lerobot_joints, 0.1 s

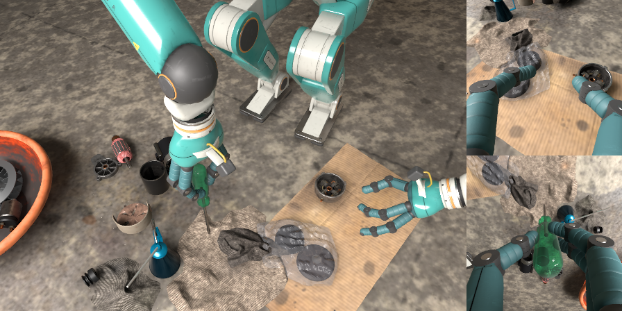R joints 148 20 -123 77 112 -51 94, 571 76 337, 2 -2 -100, 96 -28 2, 13, tips 0 -15 145, 12 12 145, -12 18 146. L joints 61 80 -99 81 -143 -50 -100, 338 333 158, 26 -79 -55, -96 -24 -12, 69, tips 0 44 146, 12 -18 146, -12 -66 146. Torso joints 19. Camera 828 325 846, -51 -36 -78, -54 84 -4
{"right_j1.pos": 148.1, "right_j2.pos": 19.5, "right_j3.pos": -123.4, "right_j4.pos": 77.1, "right_j5.pos": 112.4, "right_j6.pos": -51.4, "right_j7.pos": 94.1, "right_grip.pos": 10, "right_thumb_x.pos": 0.0, "right_thumb_y.pos": -14.7, "right_thumb_z.pos": 144.7, "right_index_x.pos": 11.5, "right_index_y.pos": 12.4, "right_index_z.pos": 145.4, "right_middle_x.pos": -11.5, "right_middle_y.pos": 18.0, "right_middle_z.pos": 146.1, "left_j1.pos": 61.0, "left_j2.pos": 80.0, "left_j3.pos": -98.8, "left_j4.pos": 81.1, "left_j5.pos": -142.9, "left_j6.pos": -49.8, "left_j7.pos": -99.5, "left_grip.pos": 54, "left_thumb_x.pos": 0.0, "left_thumb_y.pos": 43.9, "left_thumb_z.pos": 145.5, "left_index_x.pos": 11.5, "left_index_y.pos": -17.9, "left_index_z.pos": 146.4, "left_middle_x.pos": -11.5, "left_middle_y.pos": -66.0, "left_middle_z.pos": 146.4, "t1.pos": 19.2}

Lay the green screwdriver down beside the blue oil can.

{"right_j1.pos": 148.1, "right_j2.pos": 19.6, "right_j3.pos": -123.4, "right_j4.pos": 77.1, "right_j5.pos": 112.4, "right_j6.pos": -51.5, "right_j7.pos": 94.1, "right_grip.pos": 0, "right_thumb_x.pos": 0.0, "right_thumb_y.pos": 12.7, "right_thumb_z.pos": 130.3, "right_index_x.pos": 11.5, "right_index_y.pos": -5.7, "right_index_z.pos": 137.3, "right_middle_x.pos": -11.5, "right_middle_y.pos": -9.9, "right_middle_z.pos": 132.2, "left_j1.pos": 60.9, "left_j2.pos": 79.9, "left_j3.pos": -98.8, "left_j4.pos": 80.9, "left_j5.pos": -143.0, "left_j6.pos": -50.1, "left_j7.pos": -99.5, "left_grip.pos": 55, "left_thumb_x.pos": 0.0, "left_thumb_y.pos": 44.5, "left_thumb_z.pos": 145.3, "left_index_x.pos": 11.5, "left_index_y.pos": -18.1, "left_index_z.pos": 146.4, "left_middle_x.pos": -11.5, "left_middle_y.pos": -65.6, "left_middle_z.pos": 146.6, "t1.pos": 19.2}
